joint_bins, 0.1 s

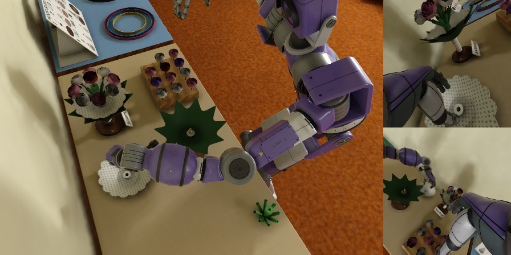R joints 142 77 -65 123 -72 90 -158, 385 -244 414, 0 0 -100, 86 51 0, 96, tips 15 -12 123, 21 106 124, 4 106 125, -13 107 122. L joints 94 23 -48 51 72 -65 -32, 693 150 94, -1 -1 -100, -70 71 0, 58, tips 15 -10 125, 24 -83 125, 7 -83 125, -10 -40 66. Torso joints 374. Base. Camera 530 625 984, -9 -55 -83, -99 15 0

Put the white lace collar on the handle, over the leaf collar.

128 128 128 128 128 128 128 255 128 128 128 128 128 128 128 128 128 128 128 128 128 126 128 124 128 130 125 153 128 128 128 128 128 128 128 128 128 128 128 128 128 128 128 128
